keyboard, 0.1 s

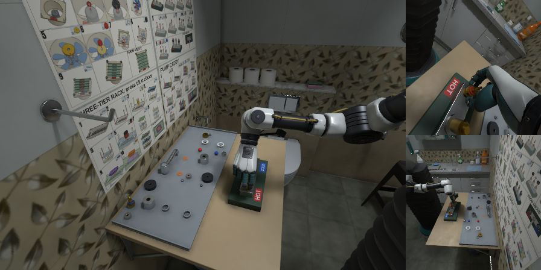R 144 552 527, -1 100 1, -28 1 -96, 32, tips 15 23 124, 24 71 126, 6 70 125, -10 40 66, -22 39 59. Base. Camera 638, -2 55 84, 100 3 0

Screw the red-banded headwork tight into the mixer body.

> a1 s1 q4 x1
